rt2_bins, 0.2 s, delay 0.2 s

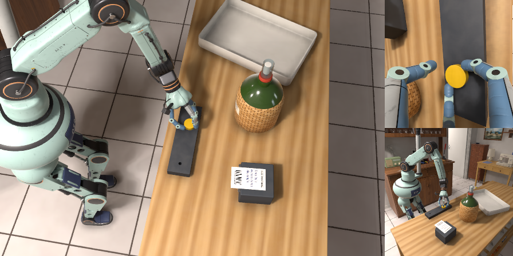R 494 -33 53, 36 -51 -78, -44 65 -62, 48, tips 0 -32 146, 28 16 147, -28 16 147. Base. Camera 429 -792 1381, 5 49 -87, 100 -9 0

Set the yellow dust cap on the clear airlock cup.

0 128 128 128 128 128 128 203 128 129 128 127 128 128 129 128 128 128 128 128
